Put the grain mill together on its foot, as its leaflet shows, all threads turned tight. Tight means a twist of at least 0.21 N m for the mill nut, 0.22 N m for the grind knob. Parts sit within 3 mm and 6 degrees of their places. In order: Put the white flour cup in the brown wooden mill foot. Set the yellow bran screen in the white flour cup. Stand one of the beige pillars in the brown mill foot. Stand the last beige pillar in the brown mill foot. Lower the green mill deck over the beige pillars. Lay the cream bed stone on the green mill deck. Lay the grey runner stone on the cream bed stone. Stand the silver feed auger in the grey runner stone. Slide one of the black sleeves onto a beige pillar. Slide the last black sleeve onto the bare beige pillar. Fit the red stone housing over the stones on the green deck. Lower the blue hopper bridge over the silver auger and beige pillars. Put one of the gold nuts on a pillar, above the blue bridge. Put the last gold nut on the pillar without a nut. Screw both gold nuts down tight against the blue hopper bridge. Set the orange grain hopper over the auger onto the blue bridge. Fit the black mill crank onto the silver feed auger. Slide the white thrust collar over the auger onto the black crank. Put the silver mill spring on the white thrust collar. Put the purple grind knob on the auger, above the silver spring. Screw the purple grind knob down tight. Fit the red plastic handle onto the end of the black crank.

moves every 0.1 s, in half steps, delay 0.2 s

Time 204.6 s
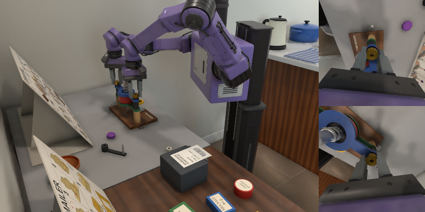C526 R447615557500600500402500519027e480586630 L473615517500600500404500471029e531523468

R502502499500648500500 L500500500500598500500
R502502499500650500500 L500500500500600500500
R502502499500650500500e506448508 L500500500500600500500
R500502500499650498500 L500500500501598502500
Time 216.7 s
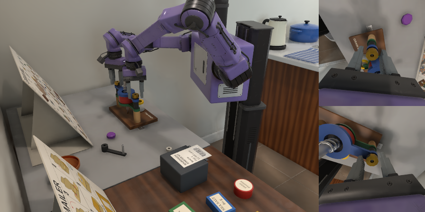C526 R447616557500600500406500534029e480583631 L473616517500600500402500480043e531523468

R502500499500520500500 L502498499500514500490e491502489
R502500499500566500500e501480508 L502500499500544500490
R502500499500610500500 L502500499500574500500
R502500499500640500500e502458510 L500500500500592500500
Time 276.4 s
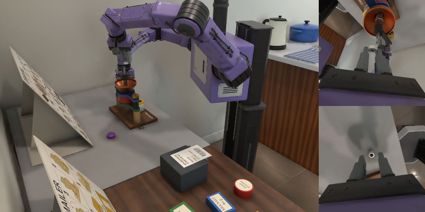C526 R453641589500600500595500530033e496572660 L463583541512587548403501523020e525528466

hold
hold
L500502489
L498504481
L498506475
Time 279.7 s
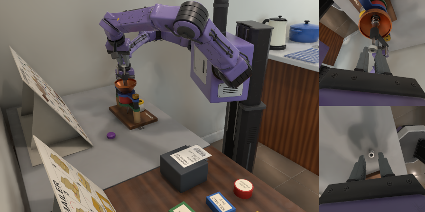C526 R453641589500600500595500530033e496572660 L461585539510586550402499521020e525529464

L496504500
L497502497
L500500496
hold
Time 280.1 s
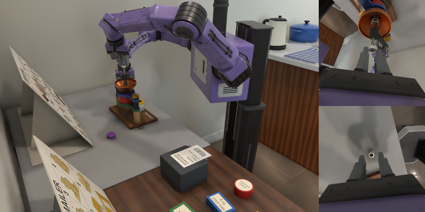C526 R453641589500600500595500530033e496572660 L461586539511586549402500521020e524529465

L501500497
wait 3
L502504499
L500508500498500501500
L500514500
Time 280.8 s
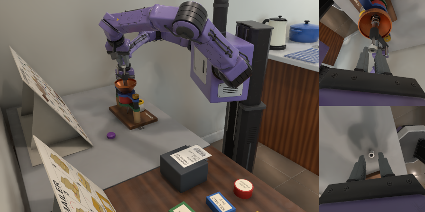C526 R453641589500600500595500530033e496572660 L461586539511586549402500521020e524529465

L500516500
L500516500
L500514500
hold
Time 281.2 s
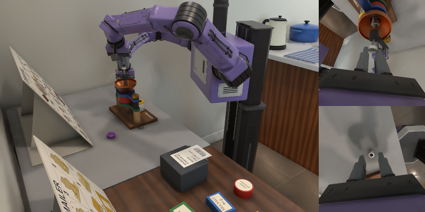C526 R453641589500600500595500530033e496572660 L461588539511587549402500521020e524529465

hold
L500500500
hold
hold
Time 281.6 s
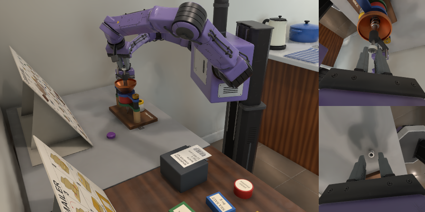C526 R453641589500600500595500530033e496572660 L461589539510587549402500521020e524530465

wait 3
L500502500
L498504501
hold
L500504500
L503504501
hold
L502504504
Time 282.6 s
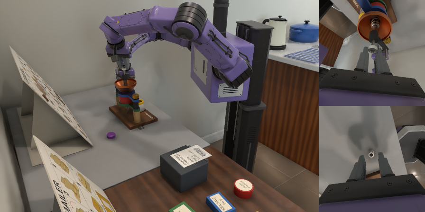C526 R453641589500600500595500530033e496572660 L461589539510587549402500521020e523530465

hold
L499500503
L498500501
L497500499
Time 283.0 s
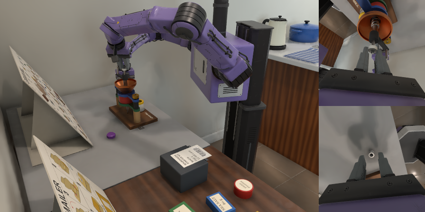C526 R453641589500600500595500530033e496572660 L461589540511587549402500521020e523530465

hold
L499500498
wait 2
R500520500 L502512499
R498538501 L500524500500502500500
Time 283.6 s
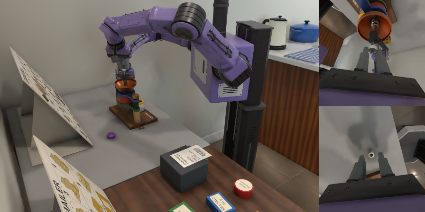C526 R453641589500600500595500530033e496572660 L461590540511587549402500521020e523530465

R498550501 L500532500
R497544499 L500528500
R499528498 L500518500
R500514500
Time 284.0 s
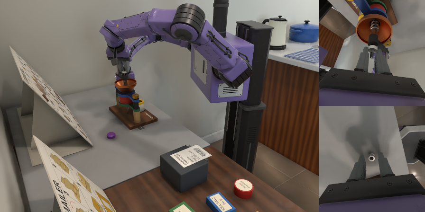C526 R452647589500600500595499530033e495573659 L461593540511587549402500522020e522531465

L500502500
R501500502500500500467
hold
hold
R500500500
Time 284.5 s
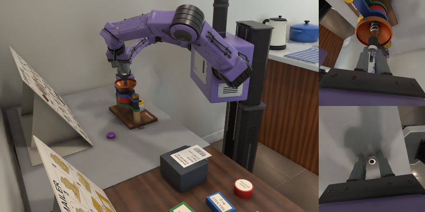C526 R452649589500600500595500530033e494575659 L461595540511587549402500522020e522531465

hold
hold
hold
hold
hold
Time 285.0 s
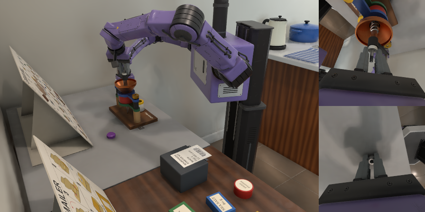C526 R452649589500600500595500530015e494574659 L461595540511587549402500522020e522531465

hold
R500474500 L500500500500500500512
R501446497 L500496500
R502408488499500503500e509468505 L502478499
R504386479e502460495 L501456497
R505370472e499452487 L499428487498504501500
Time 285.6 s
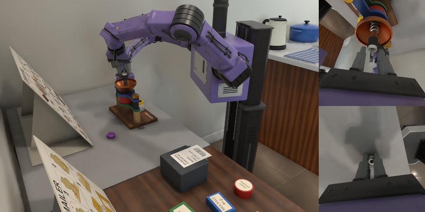C526 R452646589500600500595500530015e495573659 L461595540511587549402500522032e522531465

R505364467e495442478 L494414472496512502505
R506362465e495438474 L486430438491526504500
R506360465e497432468 L480458402485542506504
R506360463e498432464 L473486377482552508500
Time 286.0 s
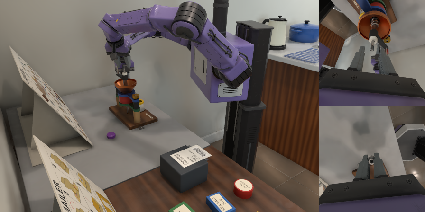C526 R453626585499600500596501530015e495566658 L461585538512587548403500524037e524529465

R506360463e500430461 L470502365480556509504
R506362463e503430457 L470526369479560511500
R508364462e505428452 L472550379478564514500
R511372450e502428440 L477584406479564516500
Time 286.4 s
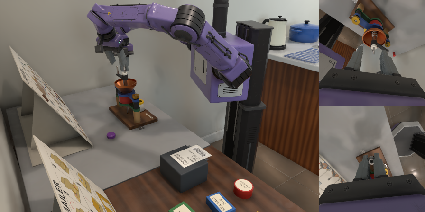C526 R454603579499600500595501530015e495555653 L457580521519591536412499548045e522532464

R513386429e499432426 L482608429481562517504
R516420401 L487626449484560518500
R520456380 L489632459486560519500
R523492366500498500500 L489632464489558520500
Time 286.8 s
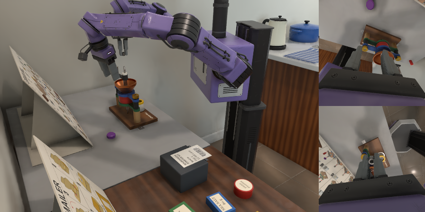C526 R455582572499600500595501530015e496543644 L452590504520596519434499575049e519537460

R523516366e476490395 L487632464490558522504
R520532376e476504404 L486630467492556523500
R517542393e477514416 L487628469492556523500
R514540416 L488618472496552521500
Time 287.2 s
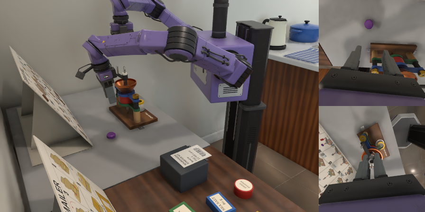C526 R459577551500600501595500531015e493536626 L450612497514599506463500593053e516545455

R510534437 L490604476497546519500e499560463
R508522462 L493584483499532513500e500546474
L496564491499518509500e497536484
L498540496
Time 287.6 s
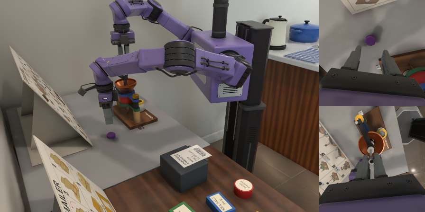C526 R461583535500600501595500531015e490538613 L448632492504600501493500600053e515554449

L500520500
hold
hold
hold
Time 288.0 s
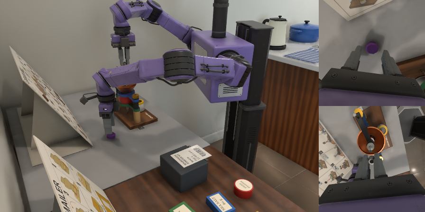C526 R462584533499600500595501531015e490538612 L448640491500600500501500600053e515559447

R496502511
R493504518499500498500
R491506524
R492506521
hold
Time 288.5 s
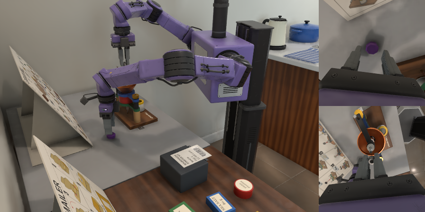C526 R461585534500600500595501531015e490539613 L448641491500600500501500600053e515559447

R498502505
hold
hold
R500502500
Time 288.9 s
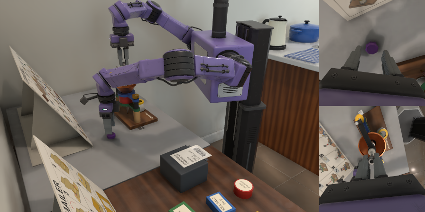C526 R460585537500600499595500531015e489539615 L448641491500600500500500600053e515559447

R500506500503500501500
R500512500
R502514499
R502514499
R500514500
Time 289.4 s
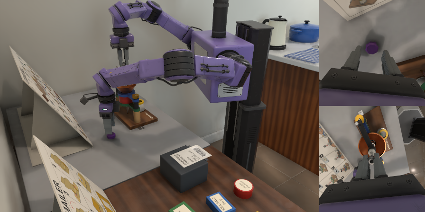C526 R460586537500600500595500531015e489539615 L448641491500600500501500600053e515559447

R500514500
R500514500
R500514500
R501516502
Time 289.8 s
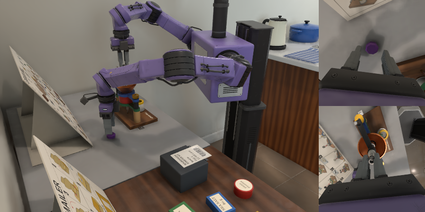C526 R460589537500600501595500531015e489540615 L448641491500600500501500600053e515559447

R501516502
R501516502e493512503
R500514500
R500514500
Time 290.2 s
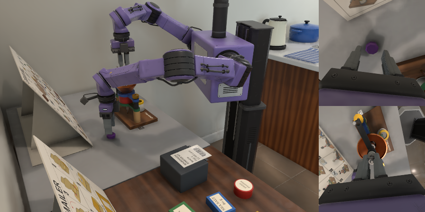C526 R460591537500600501595500531015e488541615 L448641491500600500501500600053e515559447

R500510500
R500506500
hold
R500502500
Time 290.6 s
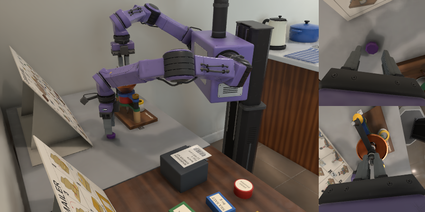C526 R460594537500600501595500531015e487543616 L448641491500600500501500600053e515559447

hold
hold
hold
L501520502
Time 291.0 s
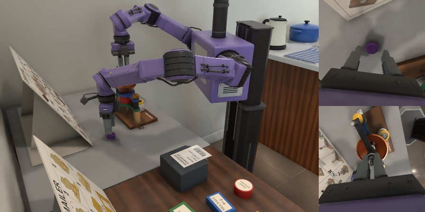C526 R460594537500600501595500531015e487543616 L448641491500600500500500600053e515559447

L501540502
L501554502
L500548500
L500530500
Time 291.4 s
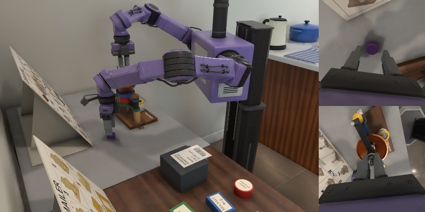C526 R460594537500600501595500531015e487543616 L448643491500600500501500600053e514560448

L500514500
hold
L500500500500500500460
L500500500500500500460
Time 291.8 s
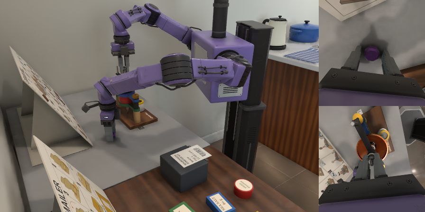C526 R460594537500600501595500531015e487543616 L448649491500600500500500600053e513563448

L500500500500500500460
L500500500500500500490
L500500500500500500490
L500500500500500500490
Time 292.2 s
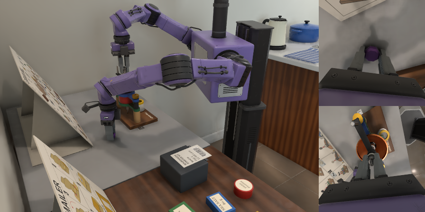C526 R460594537500600501595500531015e487543616 L448649491500600500501500600037e513563448

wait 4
R500502500500500500511 L500476500
R500498500 L501450502500502500500
R500478500 L501414508500508500500e515466495
R500452504 L506394515500516500500e518460497
R495430524500504500500 L510378522500524500500e518454501
R487424551503506501503 L511372526499530498500e518452505
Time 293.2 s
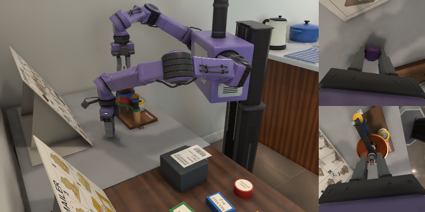C526 R460593537500600501595500531026e487542616 L448643491500600500502500600037e514560448

R476444586503512501500 L513368529499532498500
R469470616505514502500 L513368531499532498500
R466492632504516500500e519504594 L513368531499532498500
R466498639506516499504e520512596 L511368530499532498500
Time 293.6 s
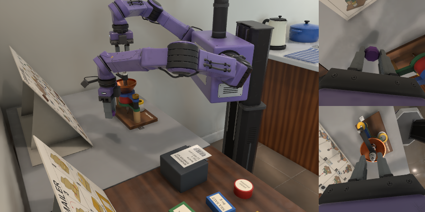C526 R458582543499600501596500528029e491538619 L449623495500600500517500599037e518552448

R464500640506518499500e523518593 L513368529499532498500
R464500640507518501500e526518587 L515374535500532500500
R464502640507518501500e529520581 L524392555500534500500
R464504640507518501504 L533416577500536500500
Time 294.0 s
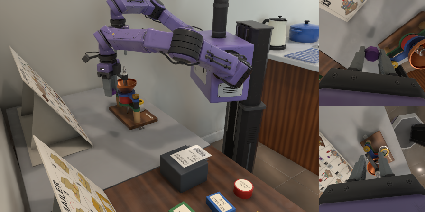C526 R453581565499600504598500519033e494539635 L451601500500600500534500594037e520544451

R464514638506518499500 L544448601499534498500
R465530635506518499500 L547474613500532500500
R467552625508518499500e521544563 L545494609500528500500
R471574615509518501500 L542500597500526500500
